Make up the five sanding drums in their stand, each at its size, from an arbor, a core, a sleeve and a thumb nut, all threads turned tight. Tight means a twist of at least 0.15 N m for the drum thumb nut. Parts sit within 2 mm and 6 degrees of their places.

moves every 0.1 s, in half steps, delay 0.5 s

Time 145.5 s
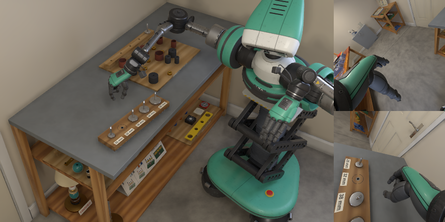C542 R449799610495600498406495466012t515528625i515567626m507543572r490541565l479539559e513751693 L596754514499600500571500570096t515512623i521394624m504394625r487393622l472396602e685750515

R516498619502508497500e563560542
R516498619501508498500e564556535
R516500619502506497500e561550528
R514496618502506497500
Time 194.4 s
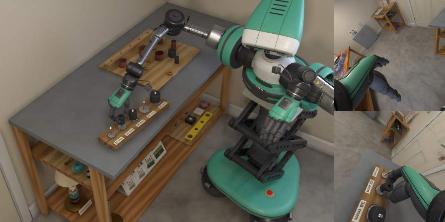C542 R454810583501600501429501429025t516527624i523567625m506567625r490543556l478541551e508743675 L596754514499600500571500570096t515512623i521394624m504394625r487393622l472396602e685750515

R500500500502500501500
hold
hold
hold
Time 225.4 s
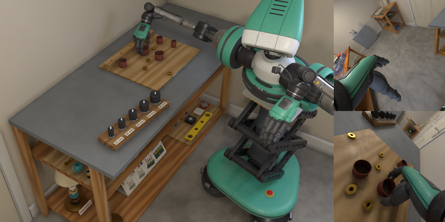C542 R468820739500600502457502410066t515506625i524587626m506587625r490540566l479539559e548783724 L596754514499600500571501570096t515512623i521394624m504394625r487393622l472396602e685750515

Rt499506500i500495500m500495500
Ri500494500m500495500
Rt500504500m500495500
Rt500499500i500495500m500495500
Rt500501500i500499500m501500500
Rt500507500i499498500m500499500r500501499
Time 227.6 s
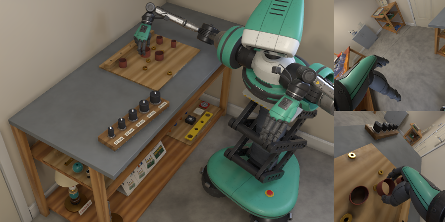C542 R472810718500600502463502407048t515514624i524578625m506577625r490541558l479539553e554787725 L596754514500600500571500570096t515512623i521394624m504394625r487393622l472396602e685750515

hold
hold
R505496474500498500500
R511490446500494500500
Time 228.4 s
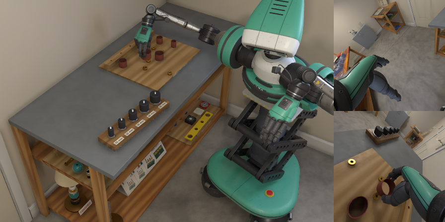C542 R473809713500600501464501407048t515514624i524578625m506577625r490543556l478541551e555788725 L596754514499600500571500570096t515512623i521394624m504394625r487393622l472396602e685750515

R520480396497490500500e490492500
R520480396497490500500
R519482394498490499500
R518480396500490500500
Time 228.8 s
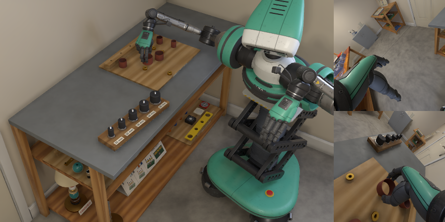C542 R476807695500600502470502405048t515514624i524578625m506577625r490543556l478541551e556790724 L596754514499600500571500570096t515512623i521394624m504394625r487393622l472396602e685750515

R518480396497490500500
R519480394497492500500
R520480396497492500500
R519482397500490500500e451464486
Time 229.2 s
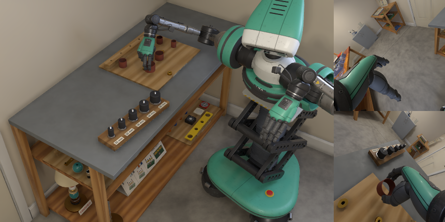C542 R480803674499600502477501403048t515514624i524578625m506577625r490543556l478541551e554789724 L596754514500600500571500570096t515512623i521394624m504394625r487393622l472396602e685750515

R517482403500490500500e451456486
R516486415497492500500e458456486
R511504438497494500500e474474491
R507518460e486492492
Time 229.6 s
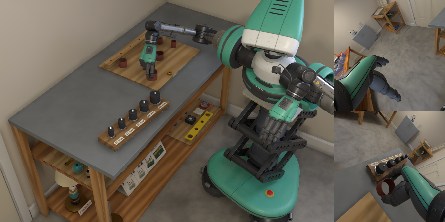C542 R484799652500600501483501401048t515514624i524578625m506577625r490543556l478541551e547786722 L596754514500600500571501570096t515512623i521394624m504394625r487393622l472396602e685750515

R503518482e497500498
hold
hold
Rt502512499l500501500
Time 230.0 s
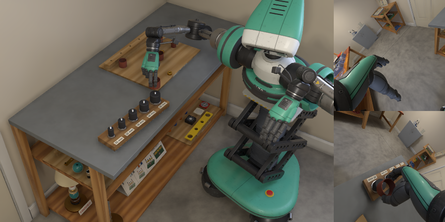C542 R488797633500600501490501401048t515514624i524578625m506577625r490543556l478541551e537778719 L596754514500600500571500570096t515512623i521394624m504394625r487393622l472396602e685750515

hold
hold
hold
R498504499
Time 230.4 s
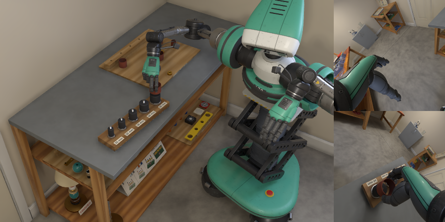C542 R489799629500600501491501400048t515514624i524578625m506577625r490543556l478541551e535777718 L596754514499600500571501570096t515512623i521394624m504394625r487393622l472396602e685750515

R498512499
R498516499503500500500
R498516499
R498514499t500513498
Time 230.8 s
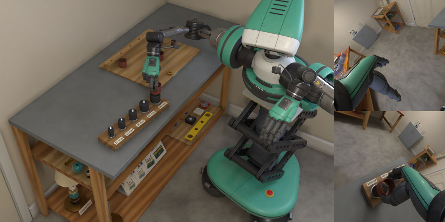C542 R489799629499600500491500400048t516514625i524578625m506577625r490543556l478542551e535777718 L596754514499600500571500570096t515512623i521394624m504394625r487393622l472396602e685750515

R500516500
R500522500
R502530501
R502536501
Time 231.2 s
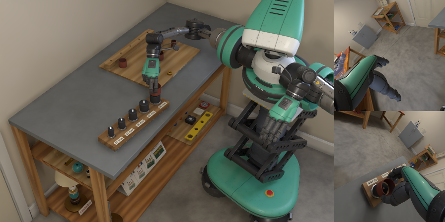C542 R488802629500600502491502400048t516514625i524578625m506577625r490543556l478542551e535777718 L596754514499600500571500570096t515512623i521394624m504394625r487393622l472396602e685750515

R502538501
R501530498
R500518500
R500508500
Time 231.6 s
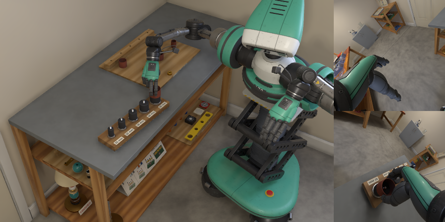C542 R488806629500600502491502400048t516515624i524578625m506577625r490543556l478542551e535777718 L596754514499600500571501570096t515512623i521394624m504394625r487393622l472396602e685750515

hold
hold
Rt499512498
hold
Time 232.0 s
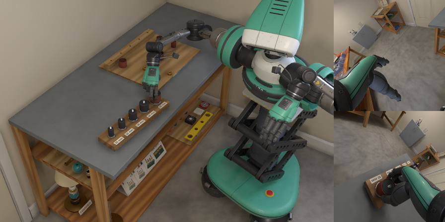C542 R488813629500600502491502400048t516515624i524578625m506577625r490543556l478542551e537779719 L596754514499600500571500570096t515512623i521394624m504394625r487393622l472396602e685750515

hold
hold
Rt500506500i500497500m500497500
R500498500t501500500i500501500m500499500
Rt500499500m500501500
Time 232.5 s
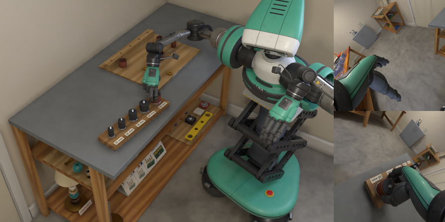C542 R488813629500600502491502400048t515514624i524578625m506577625r490543556l478542551e537779719 L596754514499600500571500570096t515512623i521394624m504394625r487393622l472396602e685750515

Rt500499500i500502500m500502500
R500498500t500498500i500502500m500503500
R500494500t500498500i500503500m500503500
R502474501t500494500i500506500m500507500r500498504l501498502
R501454506t500496500r500499504l500499503
R502440527500502500500i499504500m500504500r500498507l501498505
R501440553501506498500l500499503e520512510
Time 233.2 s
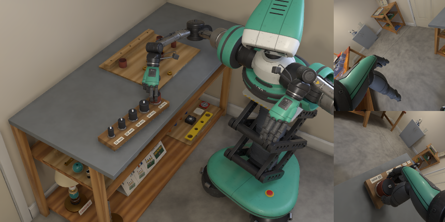C542 R488813629500600502491502400051t515512624i524579625m506579625r490543556l478542551e537779719 L596754514499600500571500570096t515512623i521394624m504394625r487393622l472396602e685750515

R502462581501510498500r500500504l500500502e543526519
R503490600501514498500r500500502l500500502
R504508608500514500500r500500502
R502510608500514500500
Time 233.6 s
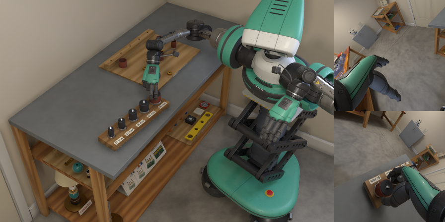C542 R488809629500600501491501400062t515508624i525585625m506585625r490542559l478541553e537779719 L596754514499600500571500570096t515512623i521394624m504394625r487393622l472396602e685750515

R502512611501514498500r500500502l501500502
R502514611501514498500r500499501
R503514610503514500500e554516508
R502512608502514501500l500499501e550510507
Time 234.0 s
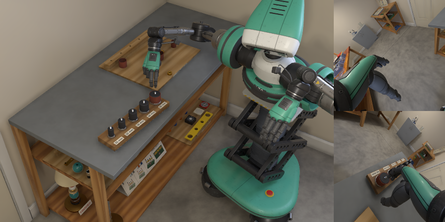C542 R489801644500600502484501401064t515507624i524586625m506586625r490541564l478540556e545784722 L596754514500600500571500570096t515512623i521394624m504394625r487393622l472396602e685750515

R503512610502514501500
R503512610501514498500
R502512608501514498500
R502512608501514498500
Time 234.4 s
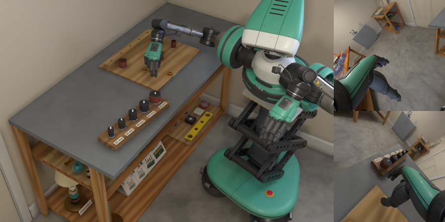C542 R489803666500600501474501403064t515507624i524586625m506586625r490541566l479540559e558792724 L596754514499600500571500570096t515512623i521394624m504394625r487393622l472396602e685750515

R502512608502514501500
R503512607502514501500
R502512604500514500500
R504514595501512498500
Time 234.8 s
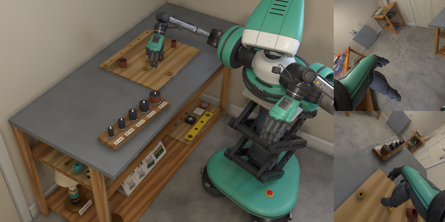C542 R489805689500600501465501406064t515507624i524586625m506586625r490540566l478539560e567795725 L596754514499600500571500570096t515512623i521394624m504394625r487393622l472396602e685750515

R503524567503508500500
R501530536
R499522512
hold
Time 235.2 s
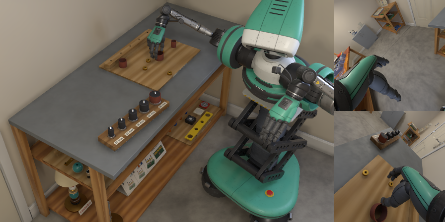C542 R489807711499600501455501411064t515507624i524586625m506586625r490540566l478539560e571795725 L596754514499600500571500570096t515512623i521394624m504394625r487393622l472396602e685750515

R500500500
hold
hold
hold
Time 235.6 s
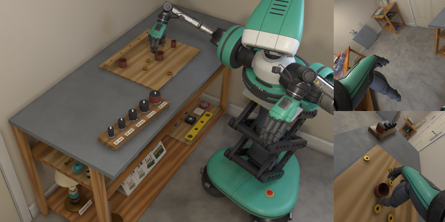C542 R490812726500600501450501413064t515507624i524586625m506586625r490540566l478539560e572795725 L596754514499600500571501570096t515512623i521394624m504394625r487393622l472396602e685750515

hold
R500514500500502500500t500502500i500499500m500499500e507500500
R500530500e511504498
R500536500
R500530500
R500518500
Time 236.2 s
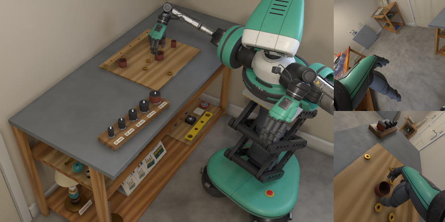C542 R490813726500600502450501413064t515507624i524586625m506586625r490540566l478539560e572795725 L596754514499600500571500570096t515512623i521394624m504394625r487393622l472396602e685750515

hold
hold
hold
R503500500t500505500i500495500m500495500
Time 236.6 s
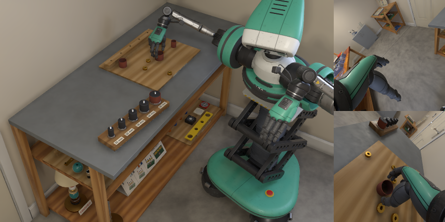C542 R490818726500600502449501414061t515509624i523585625m506585625r490540566l478539560e574796725 L596754514499600500571501570096t515512623i521394624m504394625r487393622l472396602e685750515

hold
Rt500505500i500495500m500495500
Rt500504500i500495500m500495500
Rt500504500i500495500m500495500
Rt500504500i500495500m500495500
Rt500504500i500495500m500495500
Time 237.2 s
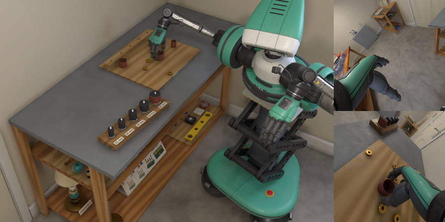C542 R490820726500600502449501414059t515510624i523584625m506584625r490540566l478539560e575797724 L596754514499600500571500570096t515512623i521394624m504394625r487393622l472396602e685750515

Rt500499500i500499500m500499500
Rt500504500i500499500m500498499
Rt501509499i500498500m500497499r500501498l501501498
Rt501513498i500496499m500495498r500500497
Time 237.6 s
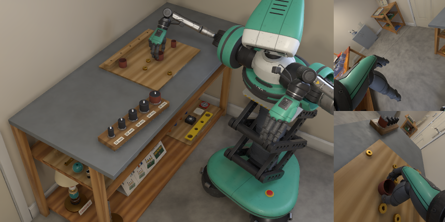C542 R490820726500600502449501414047t515515624i523577625m506577625r490540566l478539560e575797724 L596754514499600500571500570096t515512623i521394624m504394625r487393622l472396602e685750515

Ri499495499l501500497
Rt501512498i499493499m500493498r500500497l501500497
Rr500500497
R500488497m500493499r500500497l500500498
R500468490r500500497l500500498
R497458470500496500500
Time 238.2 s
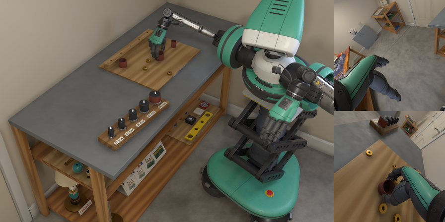C542 R490820726500600502449501414043t515517624i524575625m506575625r490540564l479540558e575797724 L596754514499600500571500570096t515512623i521394624m504394625r487393622l472396602e685750515

R493464442498492499500t500511498r500501497l500501498
R489474422498492499500
R488482416500492500500
R491486426500492500500r499501499l500501498
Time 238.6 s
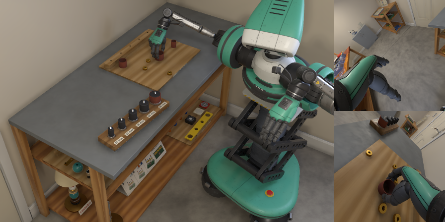C542 R490819726500600502449501414042t515518624i524575625m506575625r490540561l479540555e575796724 L596754514499600500571500570096t515512623i521394624m504394625r487393622l472396602e685750515

R493490442499492502500
R496492462
Rr500501499
hold
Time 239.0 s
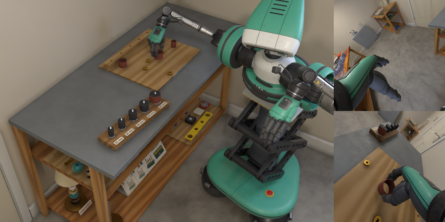C542 R489812716500600501453501412042t515517624i523574625m506574625r490540558l479540553e572796725 L596754514499600500571501570096t515512623i521394624m504394625r487393622l472396602e685750515

hold
R496496472498496499500
R493490440500492500500
R487484410500490500500e472490501
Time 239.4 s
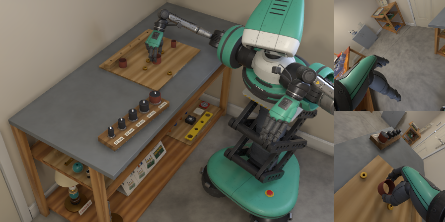C542 R487810703499600502457501410042t515517624i523574625m506574625r490541557l478541551e570797724 L596754514499600500571500570096t515512623i521394624m504394625r487393622l472396602e685750515

R486480398500490500500e463484503
R485480389500488500500
R486480388500488500500
R486478388499486502500
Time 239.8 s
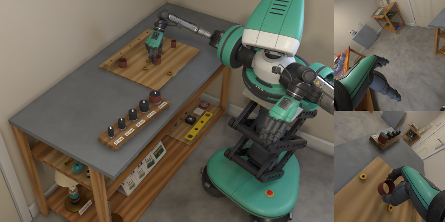C542 R487810701500600501458501409042t515517624i523574625m506574625r490542556l478541551e569797724 L596754514499600500571501570096t515512623i521394624m504394625r487393622l472396602e685750515

R487480390499488502500
R485480389499488502500
R485480389498488499500e431454486
R485480389498488499500e427446481
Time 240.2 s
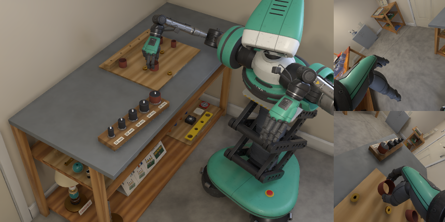C542 R484807681500600502465502406042t515517624i523574625m506574625r490542556l478541551e562794724 L596754514500600500571500570096t515512623i521394624m504394625r487393622l472396602e685750515

R485480389499488502500e428440476
R485480389499488502500
R485478389499488502500
R484478394497488500500
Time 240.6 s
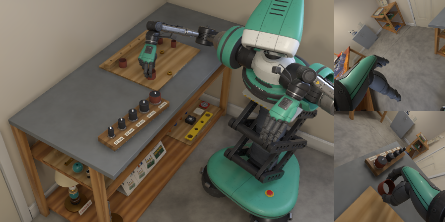C542 R482803658500600502474502404042t515517624i523574625m506574625r490542556l478541551e549789722 L596754514499600500571501570096t515512623i521394624m504394625r487393622l472396602e685750515

R486484405497488500500
R490502430
R492518457499496502500
R496518482
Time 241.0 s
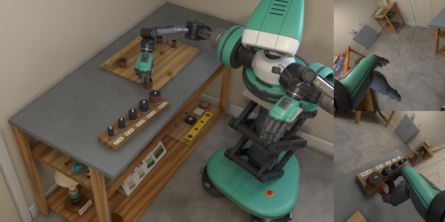C542 R479799635500600502482502402042t515517624i523574625m506574625r490542556l478541551e534776717 L596754514500600500571500570096t515512623i521394624m504394625r487393622l472396602e685750515

hold
hold
hold
hold
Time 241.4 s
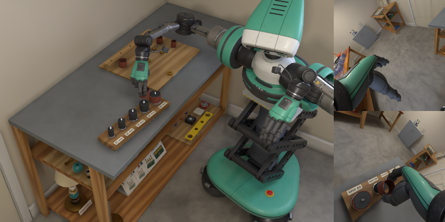C542 R477797615500600502490502401042t515517624i523574625m506574625r490542556l478541551e522763708 L596754514499600500571501570096t515512623i521394624m504394625r487393622l472396602e685750515

R500500500
hold
hold
hold
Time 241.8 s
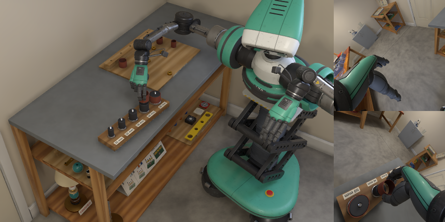C542 R476799613500600502491502400042t515517624i523574625m506574625r490542556l478541551e521761707 L596754514499600500571500570096t515512623i521394624m504394625r487393622l472396602e685750515

R500506500499500502500
R502512501496500502500
R502518501
R502516501497500500500
R500516500497500500500
R500518500
R500524500
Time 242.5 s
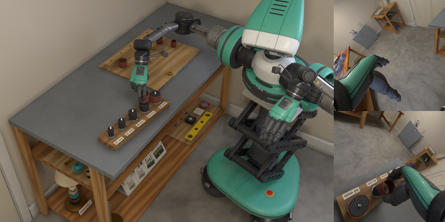C542 R476800613500600501491501400042t515517624i523574625m506574625r490542556l478541551e521762707 L596754514499600500571500570096t515512623i521394624m504394625r487393622l472396602e685750515

R502530501
R502534501
R502536501
R500530500
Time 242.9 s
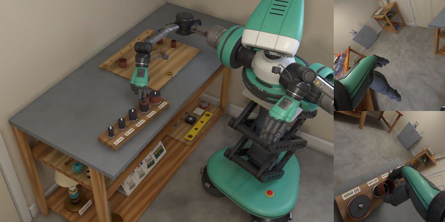C542 R476803613499600499491499400042t515517624i523574625m506574625r490542556l478541551e522763708 L596754514499600500571500570096t515512623i521394624m504394625r487393622l472396602e685750515

R500520500
hold
hold
R502502501
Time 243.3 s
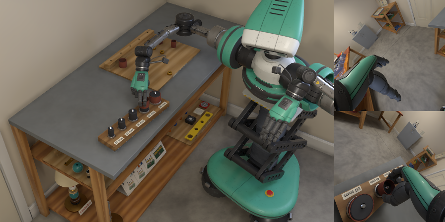C542 R476809613499600498491498400042t515517624i523574625m506574625r490542556l478541551e522764708 L596754514499600500571500570096t515512623i521394624m504394625r487393622l472396602e685750515

hold
hold
hold
hold
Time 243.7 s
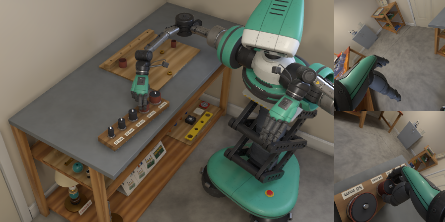C542 R476814613499600498491498400042t515517624i523574625m506574625r490542556l478541551e522765708 L596754514499600500571500570096t515512623i521394624m504394625r487393622l472396602e685750515

R500500500t501506500i500497500m500497500
Rt500499500i500499500m500499500
R500498500i500501500m500501500
Rt500499500i500502500m500502500
Rt500499500i500503500m500503500
R500494500t500498500i500503500m500503500
R502474501t500494500i500506500m500507500r500499504l500500502
R500452507t501496500m500505499l500499503
R491438528i500504500r500497504l501498506
R481438553500502500500r500499505
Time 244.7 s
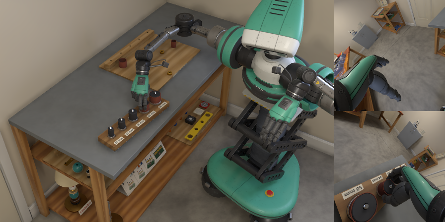C542 R477814613499600499491498400045t514515624i524576626m506576626r490542556l478541551e522765708 L596754514499600500571500570096t515512623i521394624m504394625r487393622l472396602e685750515

R470464580501504498500l500500503e523524522
R466492597501506498500r500501503l500500502e529532524
R462508604503506500500r500500502l500500502e532536524
R461510606503506500500r500500502e528534519
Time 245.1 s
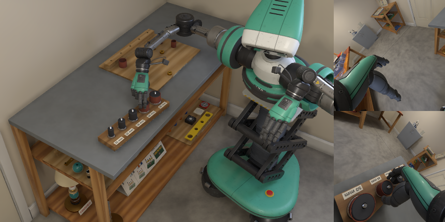C542 R477809614499600498491498400055t514511624i524581626m506582626r490541559l478541553e523765709 L596754514499600500571500570096t515512623i521394624m504394625r487393622l472396602e685750515

R461512606503506500500e525524516
R462512604502506501500l500500501e522518514
R462512604502506501500
R461510606503506500500
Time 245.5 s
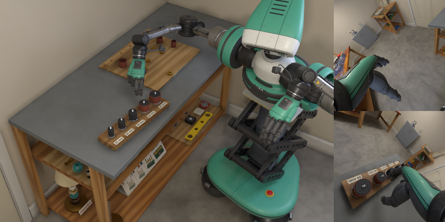C542 R471801628499600499488498401057t515511624i524583626m506583625r490540564l478540557e527770713 L596754514499600500571501570096t515512623i521394624m504394625r487393622l472396602e685750515

R461510606503506500500
R462512604503506500500
R462510604
R462510604503504500500
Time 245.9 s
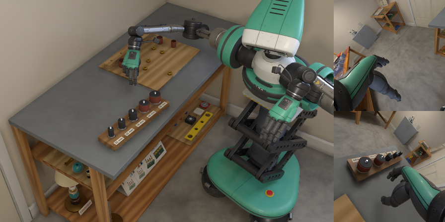C542 R463803650499600499484499401057t515511624i524583626m506583625r490540566l478539559e533776717 L596754514499600500571500570096t515512623i521394624m504394625r487393622l472396602e685750515

R461510603503506500500e483474492
R462510601502506501500
R463510600502506501500
R466512592503506500500
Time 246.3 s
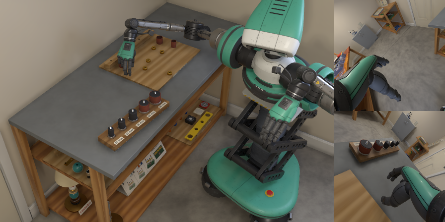C542 R455805671499600500480500402057t515511624i524583626m506583625r490540566l478539560e535778717 L596754514499600500571501570096t515512623i521394624m504394625r487393622l472396602e685750515

R474522565
R485528536
R494522515
R496508505
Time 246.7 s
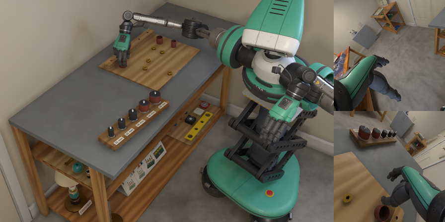C542 R447807693499600500476500403057t515511624i524583626m506583625r490540566l478539560e531774716 L596754514499600500571501570096t515512623i521394624m504394625r487393622l472396602e685750515

hold
hold
hold
hold
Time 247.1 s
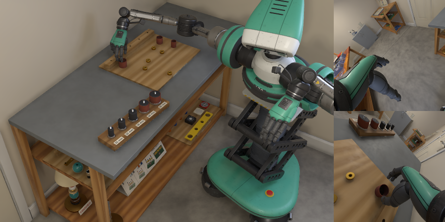C542 R442812707500600501474501404057t515511624i524583626m506583625r490540566l478539560e525767711 L596754514499600500571501570096t515512623i521394624m504394625r487393622l472396602e685750515

hold
R500510500t500501500i500499500m500499500
R502522501499500502500
R500528503
R499524502
R500512500
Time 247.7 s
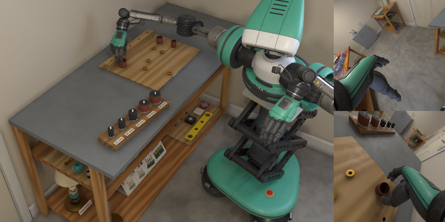C542 R441813707499600502474501404057t515511624i524583626m506583625r490540566l478539560e525767711 L596754514499600500571500570096t515512623i521394624m504394625r487393622l472396602e685750515

hold
hold
hold
Rt500503500i500497500m500498500
